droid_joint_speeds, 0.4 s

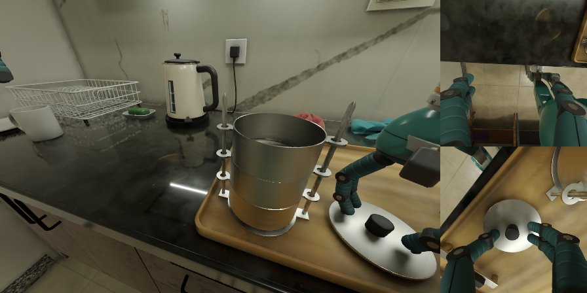R joints 88 57 -89 118 85 -73 31, 375 -141 884, 1 0 -100, 65 76 0, 45, tips 0 -32 145, 12 31 146, -12 31 147. L joints 10 116 9 131 -63 82 -46, 275 343 1065, 0 0 -100, 0 -100 0, 126, tips 0 75 145, 12 -74 147, -12 -74 147. Torso joints 487. Base. Head 18 30. Camera 194 27 1068, 82 26 -50, 30 -95 0

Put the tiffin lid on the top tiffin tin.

[0.00, -0.01, 0.00, -0.01, 0.00, 0.00, 0.00, 0.72, 0.000, 0.011, 0.000, 0.000, -0.012, 0.000, 0.000, -0.012, 0.000, 0.00, 0.00, 0.00, 0.00, 0.00, 0.00, 0.00, 0.00, 0.000, 0.000, 0.000, 0.000, 0.000, 0.000, 0.000, 0.000, 0.000, 0.000, 0.000, 0.000, 0.000, 0.00, 0.00]
